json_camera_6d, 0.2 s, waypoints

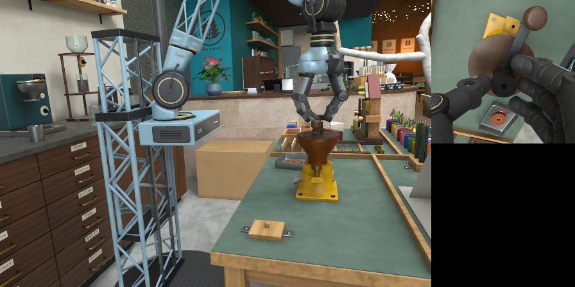R 281 -82 877, 2 98 21, -100 2 1, 32, tips 0 -27 176, 30 18 176, 0 28 179, -30 19 176. Camera 349, -6 -98 -21
{"arm": {"position": [0.281, -0.082, 0.877], "rotation": [-0.010, 0.210, -0.978, -1.000, 0.015, 0.014], "gripper": 0.032, "thumb": [0.000, -0.027, 0.176], "index": [0.030, 0.018, 0.176], "middle": [0.000, 0.028, 0.179], "ring": [-0.030, 0.019, 0.176]}}

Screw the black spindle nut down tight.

{"arm": {"position": [0.280, -0.082, 0.879], "rotation": [0.530, 0.145, -0.835, -0.847, 0.121, -0.517], "gripper": 0.050, "thumb": [0.000, -0.036, 0.175], "index": [0.030, 0.033, 0.178], "middle": [0.000, 0.035, 0.178], "ring": [-0.030, 0.032, 0.178]}}
